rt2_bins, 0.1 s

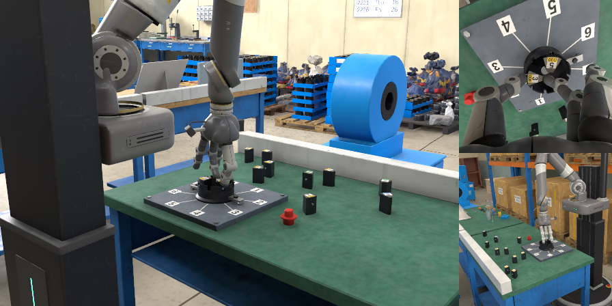R 404 6 89, 4 7 -100, 43 90 8, 34, tips 0 -30 176, 30 104 173, 0 27 178, -30 98 174. Base. Camera -590 -865 512, 74 62 -26, 64 -77 -1

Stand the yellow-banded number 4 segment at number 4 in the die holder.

0 128 128 142 128 128 128 199 128 128 128 128 129 127 128 128 128 128 134 124 128 128 128
